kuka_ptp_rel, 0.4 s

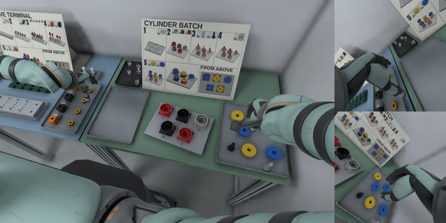R joints 2 147 -28 132 66 -6 75, 369 -397 205, 0 0 -100, 100 0 0, 32, tips 12 17 105, 20 62 106, 5 62 105. L joints 78 67 -80 135 77 -102 135, 425 186 131, 0 0 -100, -97 -22 0, 77, tips 12 6 104, 18 -84 105, 3 -83 105. Torso joints 283. Base. Camera 72 -273 661, 51 21 -83, 27 -96 -8

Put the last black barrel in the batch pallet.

R: PTP_REL {A1 0.12, A2 -0.07, A3 -0.07, A4 0.07, A5 -0.03, A6 -0.11, A7 0.02}
R: GRIP(31.7)
L: PTP_REL {A1 0.76, A2 -0.82, A3 -1.18, A4 2.64, A5 1.93, A6 -4.39, A7 6.90}
L: GRIP(76.6)
SET_base({forward 9.2, left 18.2, turn_left -1.97})
